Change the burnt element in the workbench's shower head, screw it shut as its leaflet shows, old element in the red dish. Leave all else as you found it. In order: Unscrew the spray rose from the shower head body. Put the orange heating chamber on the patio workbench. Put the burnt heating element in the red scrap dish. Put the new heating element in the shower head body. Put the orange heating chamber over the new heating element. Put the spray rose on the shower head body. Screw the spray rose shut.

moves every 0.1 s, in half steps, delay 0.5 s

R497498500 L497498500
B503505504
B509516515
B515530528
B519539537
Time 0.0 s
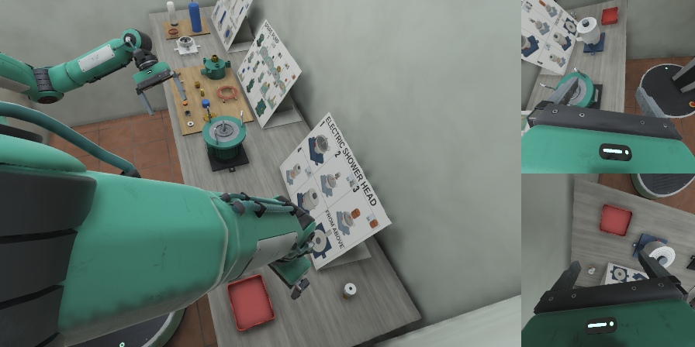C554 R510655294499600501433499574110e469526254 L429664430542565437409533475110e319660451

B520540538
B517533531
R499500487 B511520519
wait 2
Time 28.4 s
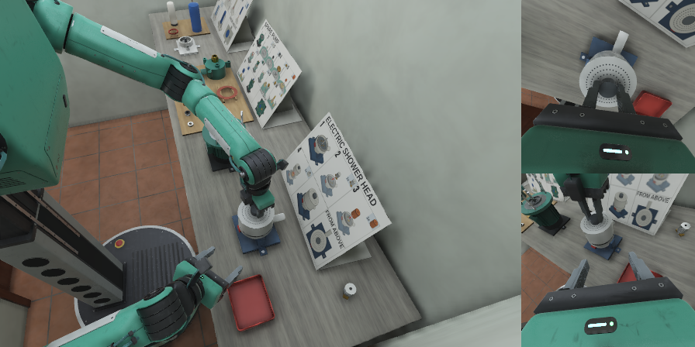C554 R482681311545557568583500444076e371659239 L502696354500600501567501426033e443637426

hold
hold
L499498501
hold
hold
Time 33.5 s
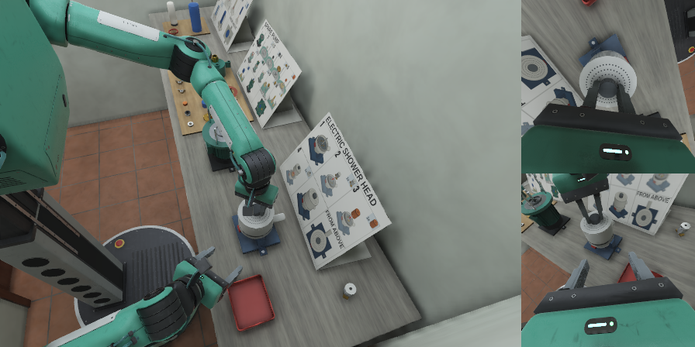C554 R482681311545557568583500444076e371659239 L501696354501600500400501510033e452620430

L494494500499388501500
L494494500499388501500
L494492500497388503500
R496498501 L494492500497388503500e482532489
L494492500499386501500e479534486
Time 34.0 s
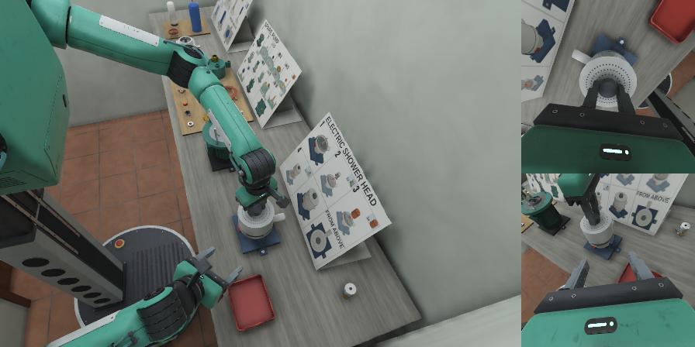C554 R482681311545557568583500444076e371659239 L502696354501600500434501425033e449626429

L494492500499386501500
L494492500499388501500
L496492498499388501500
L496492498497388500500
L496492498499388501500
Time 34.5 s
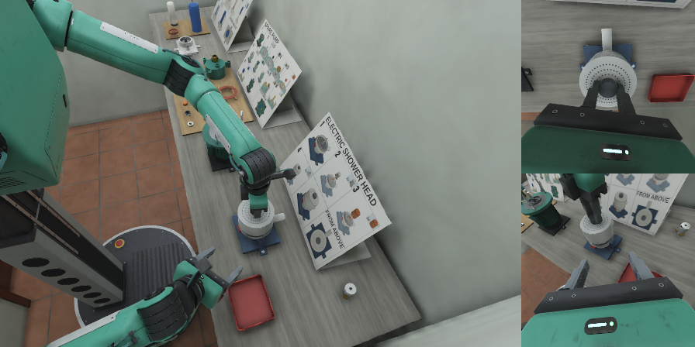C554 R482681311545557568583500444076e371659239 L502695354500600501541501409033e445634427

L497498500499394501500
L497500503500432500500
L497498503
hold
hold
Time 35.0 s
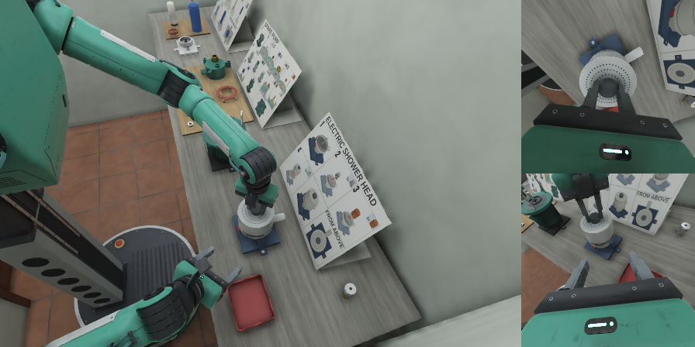C554 R482681311546557568583500444076e371659239 L501694353500600500599500489033e440641423

L499484501
L499468501
L499448501
L494436505
L481436520
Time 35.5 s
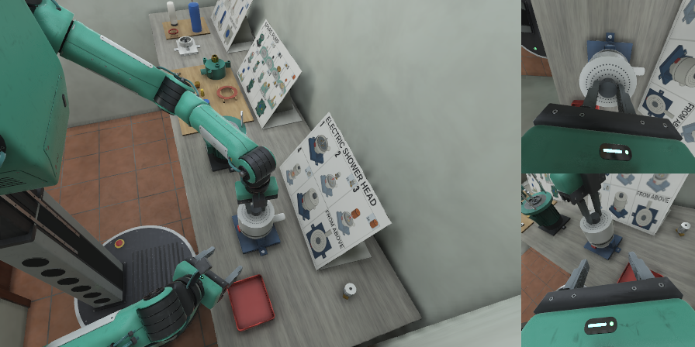C554 R482681311545557568583500444076e371659239 L501695353500600500598500519033e438644422

R498498504 L466448540e490506539
R501502513 L448468564
R507506526499498499500 L436484581
R516514545497496500500 L430496586
R526522561499494501500 L430500586
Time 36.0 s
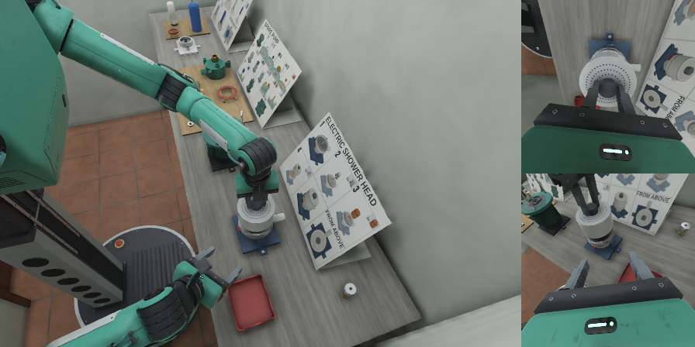C554 R482681311545557568583500444076e371659239 L501683354500600500598500518033e440641425

R531526569499492501500 L428504585
R531526575496490501500 L428504585
R529526576496490501500 L431504579
R529528573496490501500 L439500572
R528530569497490503500 L454498553
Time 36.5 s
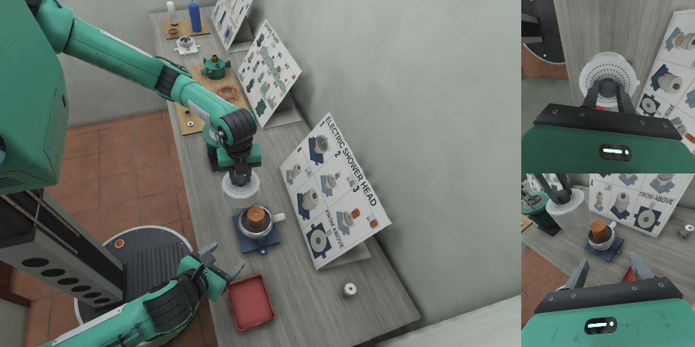C554 R485684318544558569584500446076e378664244 L486678372501600500598499518033e429647446

R526528563499492501500 L470496533
R519524548499494501500 L487496515
R510516529
R504508513
hold
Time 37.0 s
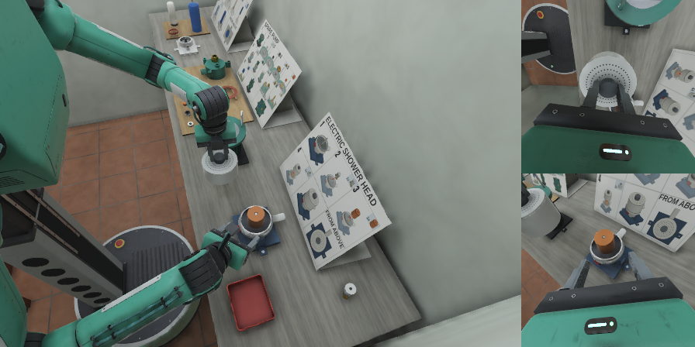C554 R495693339536561571589500455076e394672256 L468678393500600499598500518033e414649464

hold
hold
hold
hold
R499498499 L499498499
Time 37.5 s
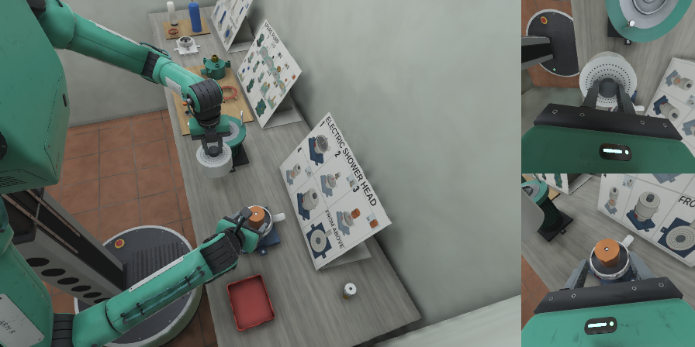C554 R498697347533561571590500457076e399674262 L467678395500600500598500518033e413649466

R497498497
L499498499
hold
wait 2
R501504507
R505510517
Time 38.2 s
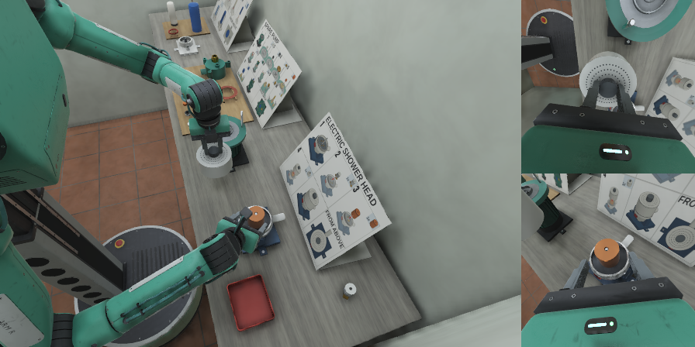C554 R498697346534561571590500457076e399674262 L467678395500600500598500518033e413649466

R510520529
R514526536499500499500e520506528
R517530542e524508532
R515530540
R511524530
R506514521
hold
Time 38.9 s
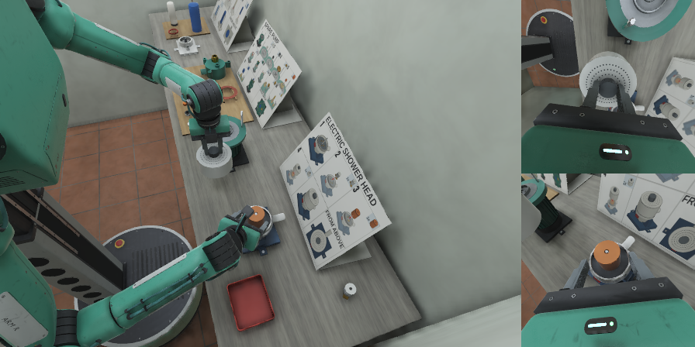C554 R500701352534562571590500457076e401675266 L467678395500600500598500518033e413649466

R499500501
hold
R500498500500500500460
R499498501500500500460
R497498500500500500460
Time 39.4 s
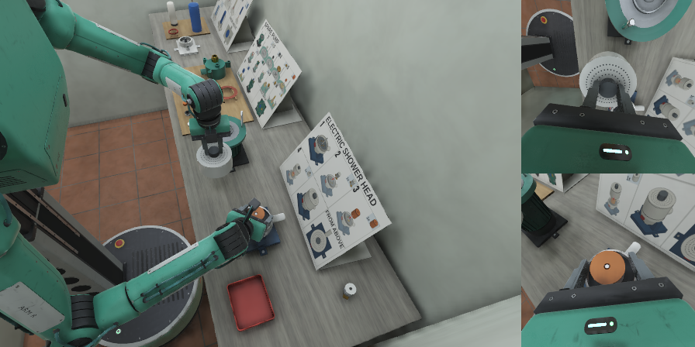C554 R503707359534562571590500457076e405676272 L467678395500600500598500518033e413649466

R497498500500500500460
R499498499500500500490
R497498500500500500490
R497498500500500500490
hold
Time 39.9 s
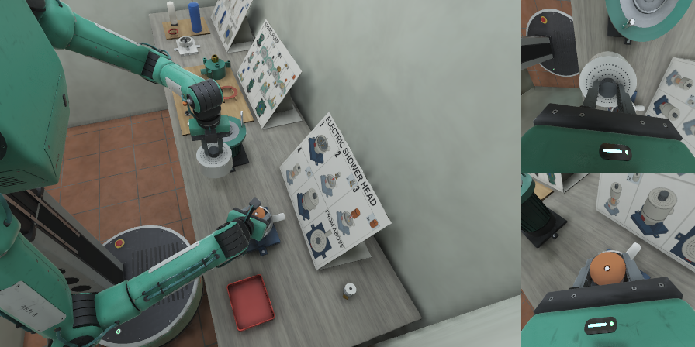C554 R503707359534562571590500457053e405676272 L467678395500600500598500518033e413649466

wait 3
R500488500
R499474499
R499454499
R497438500
R492428500
R480430496
R452450487e476496476
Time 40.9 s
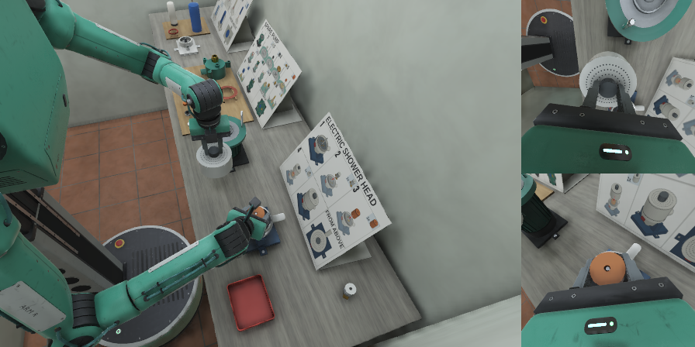C554 R503704359534562571590500457053e405676272 L467678395500600500598500518033e413649466

R427476477e445494464
R415512472e424492461
R416542474e418490467
R429566479e425488471
R443578482e439488478
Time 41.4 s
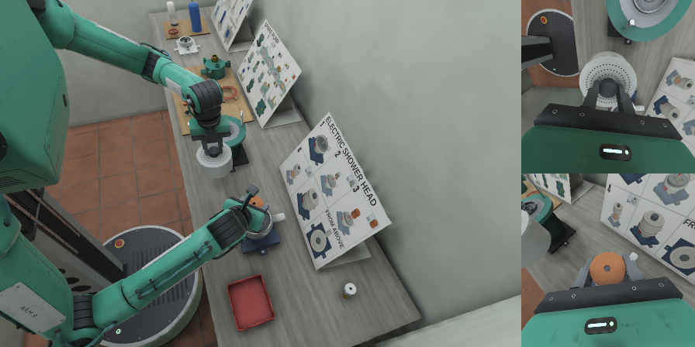C554 R499689358534562571590500457053e404676270 L467678395500600500598500518033e413649466

R458588487e457490485
R468592492e472494490
R478582493
R487568495
R496548498
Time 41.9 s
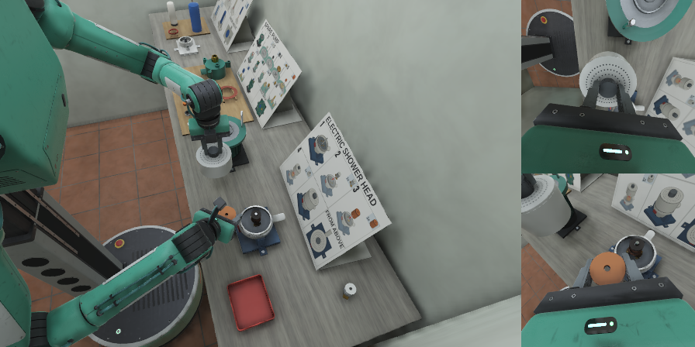C554 R478703351534562571590500457053e384673261 L467678395500600500598500518033e413649466

R497532500
R499522499
R499516499500500500523
R500510500
hold
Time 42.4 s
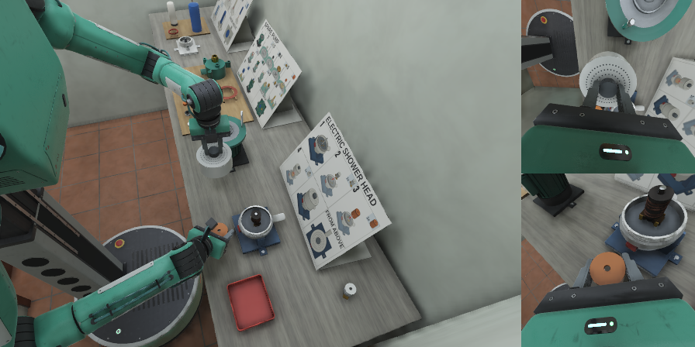C554 R475721350534562571590500457053e380672260 L467678395500600500598500518033e413649466

R497498500
hold
hold
hold
R497488497
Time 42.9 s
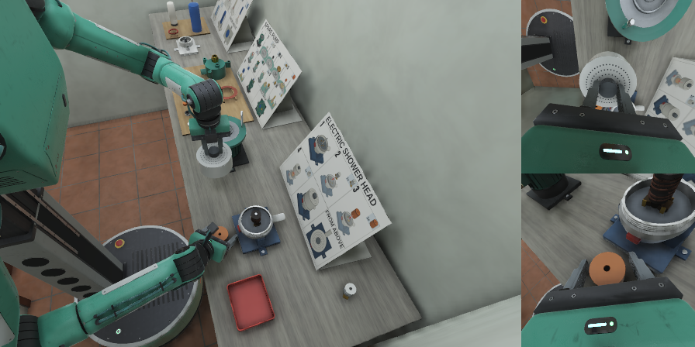C554 R475725350534562571590500457076e380672261 L467678395500600500598500518033e413649466

R497474494
R499450493
R502430493500500500493
R513416491
R532412487501500499486e533498486
R554420488e557502488
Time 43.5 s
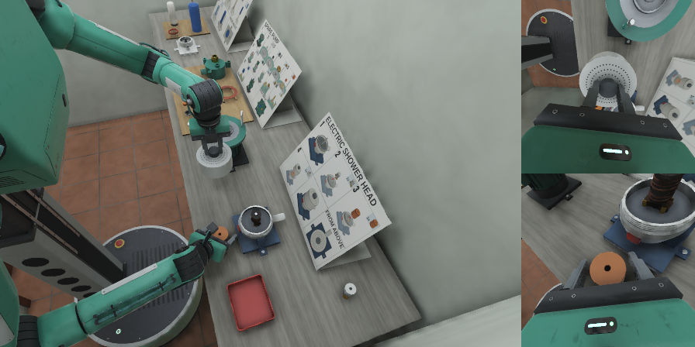C554 R475723350534562571590500457076e380672260 L467678395500600500598500518033e413649466

R571434489501500499496e572504496
R577458495
R572482499
R549500504
R525510507
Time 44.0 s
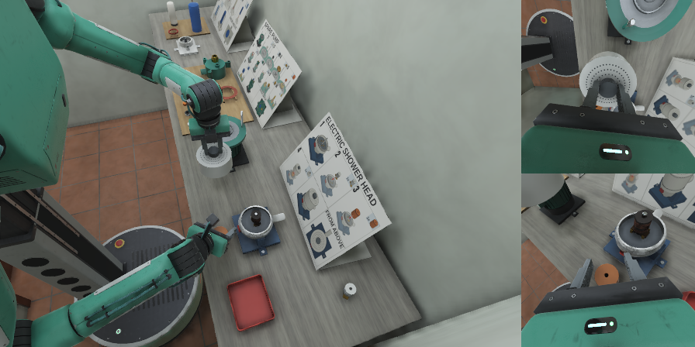C554 R482702346534561571590500457055e385672257 L467678395500600500598500518033e413649466

R507508507
hold
hold
hold
R501504507
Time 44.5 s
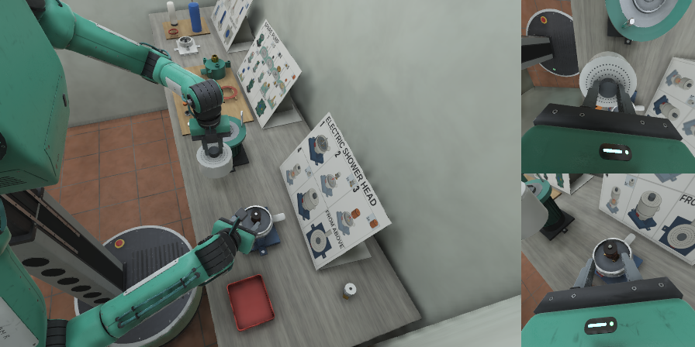C554 R497698347534561572590500457051e399673260 L467678395500600500598500518033e413649466

R506510516
R512520527
R514528536
R518530540
R517530539
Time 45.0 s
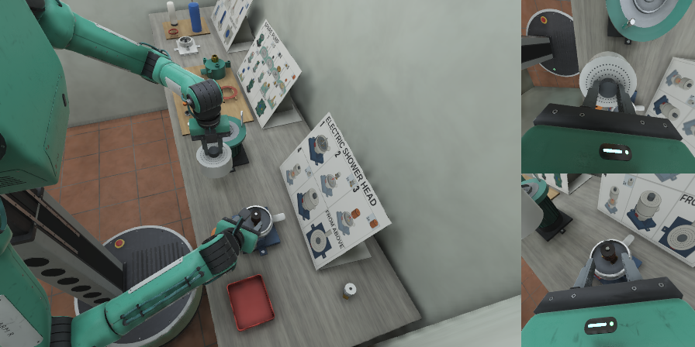C554 R498699347534561572590500457051e399673261 L467678395500600500598500518033e413649466

R511522530
R508514520
R502506509
hold
hold
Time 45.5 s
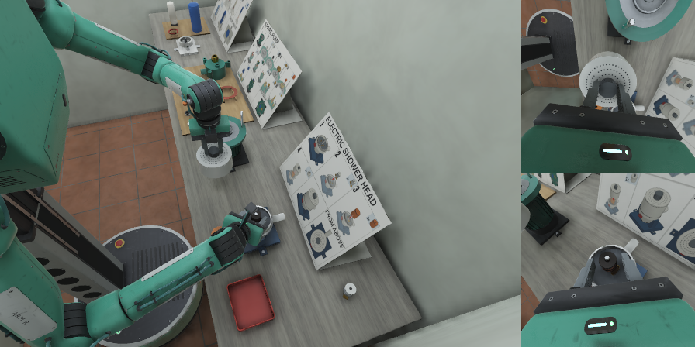C554 R502706357534561572590500457051e404675269 L467678395500600500598500518033e413649466

R497498500500500500460
R497498500500500500460
R499498501500500500460
hold
hold
hold
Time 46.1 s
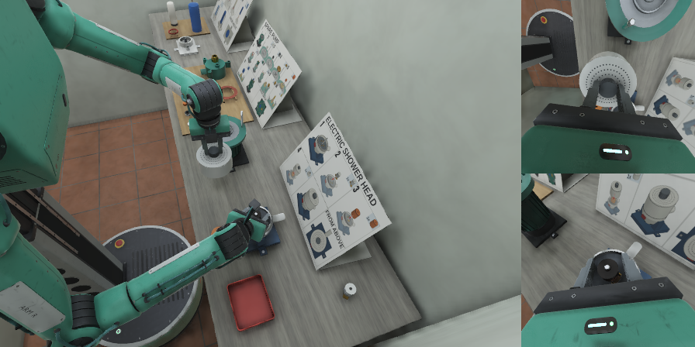C554 R503708359534561572590500457051e405676272 L467678395500600500598500518033e413649466

R497486500
R497472500
R497454500
R499442499
R497436494500502500500e512496492
R496440484500504500500e505496487
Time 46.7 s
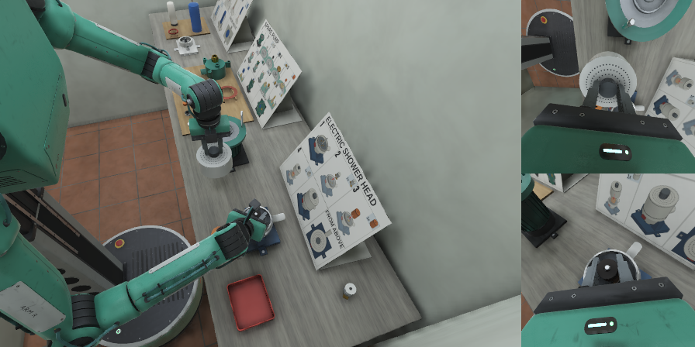C554 R503707359534561572590500457031e405676272 L467678395500600500598500518033e413649466

R489458453500512500500e480496475
R484480420500520500500e451494461
R480498401501526499500
R480512396501528499500
R482522394500532500500
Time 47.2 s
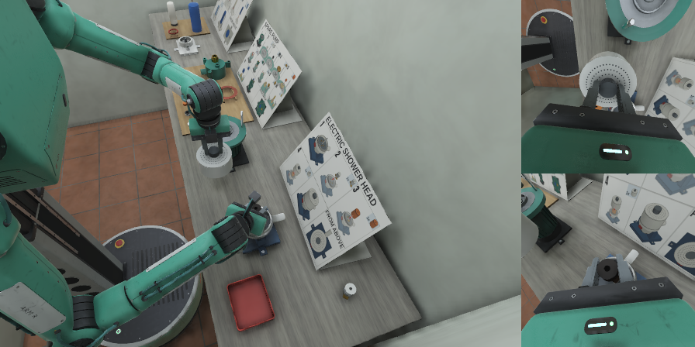C554 R503695359535561571590500456031e406675270 L467678395500600500598500518033e413649466

R483526396499534499500
R483530399499536499500e420488492
R483534399500536500500
R485538397500534500500e428494525
R486544402500530500500e436498545
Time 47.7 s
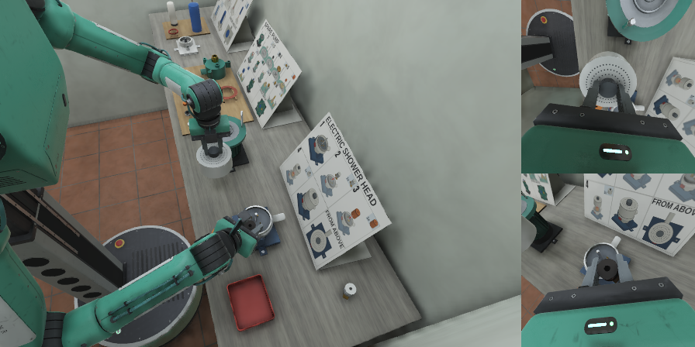C554 R499693336549561563579500439031e388673260 L467678395500600500598500518033e413649466

R488550413500526500500e453498535
R492552429499522499500e471496516
R498544453499516499500
R499530479500508500500
R500514494500504500500
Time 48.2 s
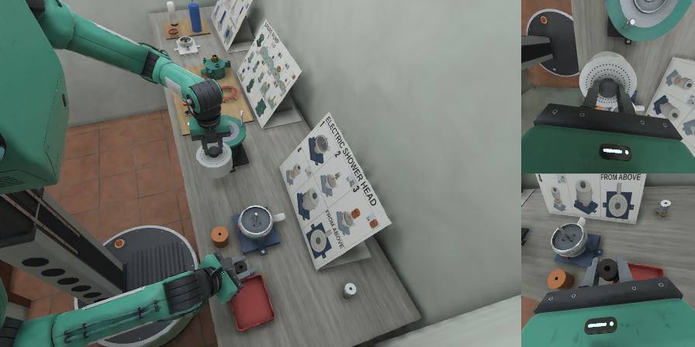C554 R495702308566561545556500417031e367670263 L467678395500600500598500518033e413649466

hold
R499498501
hold
hold
hold
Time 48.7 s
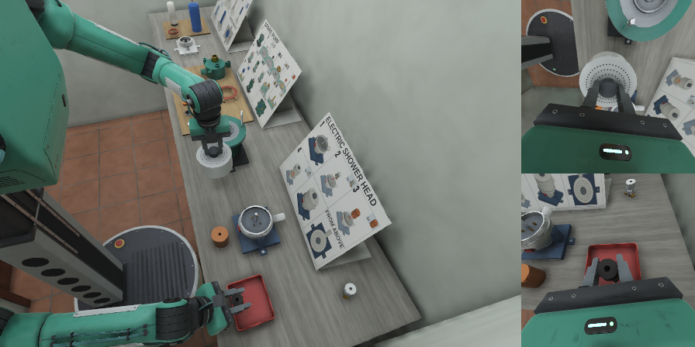C554 R495713295571561535544500410031e363670266 L467678395500600500598500518033e413649466

R510502505
R521508511
R533520516
R539530516
R528536513
R511534506
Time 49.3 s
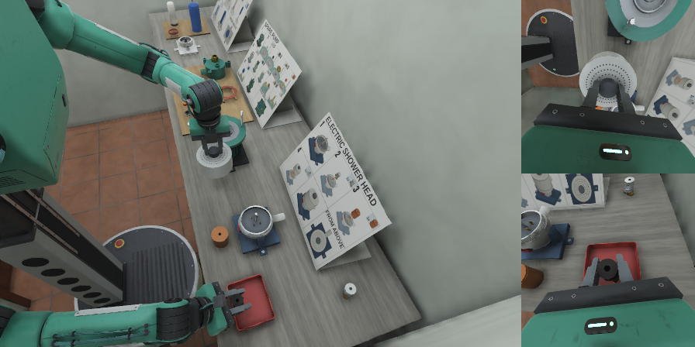C554 R495714295572561534543500410031e364670267 L467678395500600500598500518033e413649466

R500526500
R499518499500500500520e509500492
R497510500
hold
hold
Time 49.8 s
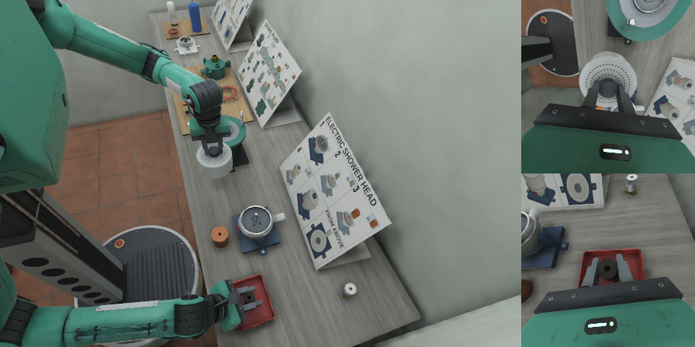C554 R503721298572561535544500410031e373674270 L467678395500600500598500518033e413649466

hold
hold
hold
hold
R496486498
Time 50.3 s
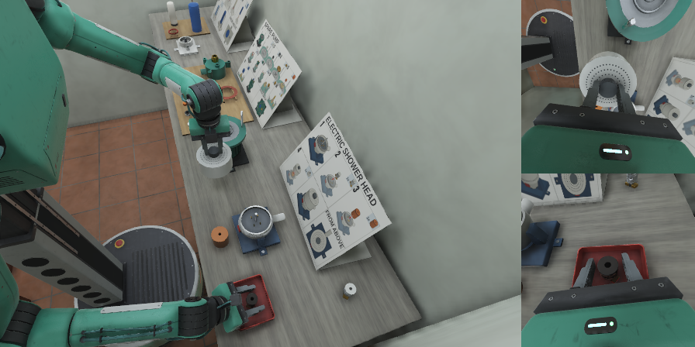C554 R503725298572561535544500410051e373673269 L467678395500600500598500518033e413649466

R496472498
R506456497
R526446498500502500500
R561452498500506497500
R589464502500506497500e581518520
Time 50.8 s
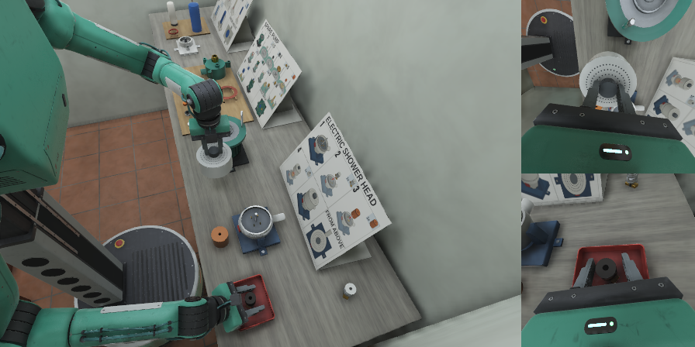C554 R503725298572561535544500410051e373673269 L467678395500600500598500518033e413649466

R603476503500506497500e597516520
R606484503502508496500e599512526
R605490504502510496500e599508537
R603494506500508497500e599504561
R603498506500508497500e601498562
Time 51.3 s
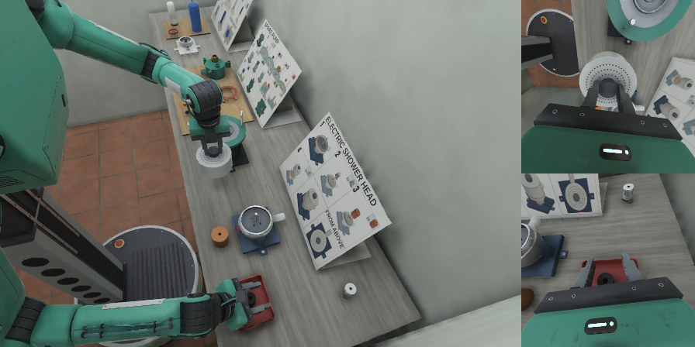C554 R512714298573560533541500409051e382676272 L467678395500600500598500518033e413649466

R603506509502508496500
R594512508502508496500
R580518508501506499500
R555518507
R531514504500502500500
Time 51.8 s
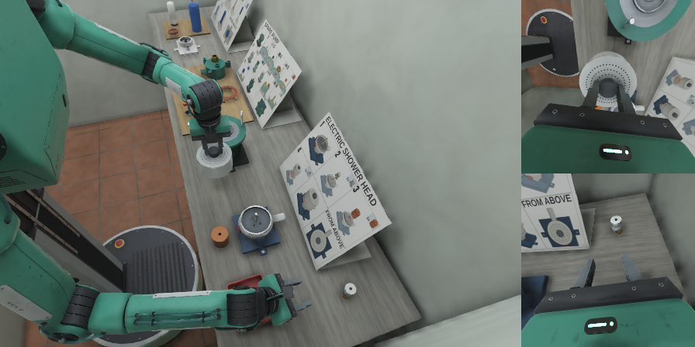C554 R541711299577558529535500406051e408678283 L467678395500600500598500518033e413649466

R510508502
hold
hold
hold
R507504502
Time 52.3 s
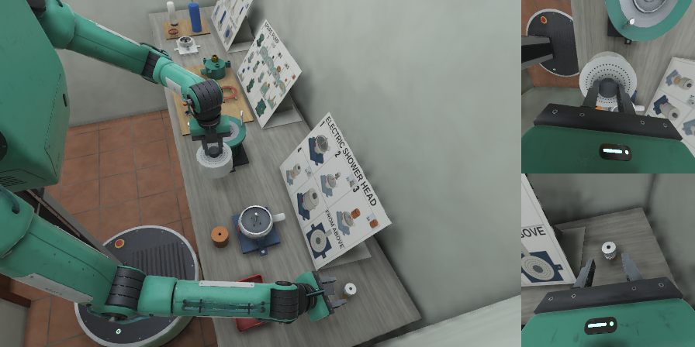C554 R562716301579556526531500405051e427674288 L467678395500600500598500518033e413649466

R517510506499496499500
R529518511499492499500
R536526513500490500500e558474477
R541530512500492500500
R539530510
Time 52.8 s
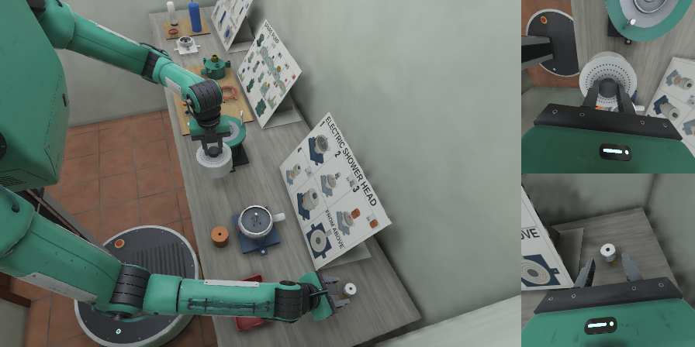C554 R564717301579556525530500405051e428673289 L467678395500600500598500518033e413649466

R531522513
R519512509
R507504505
hold
hold
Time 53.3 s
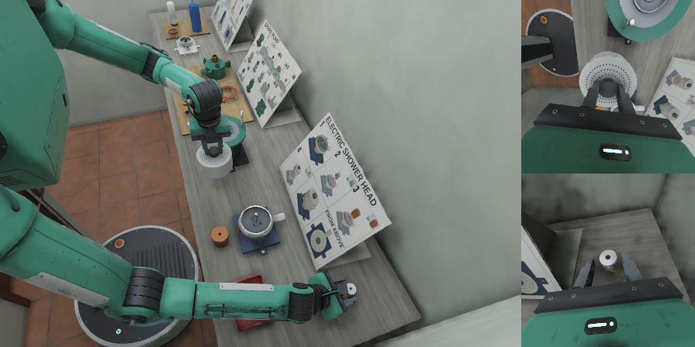C554 R573724304577556530536500407051e442667286 L467678395500600500598500518033e413649466

R497496500500500500460
R497496500500500500460
R497496500500500500460
hold
hold
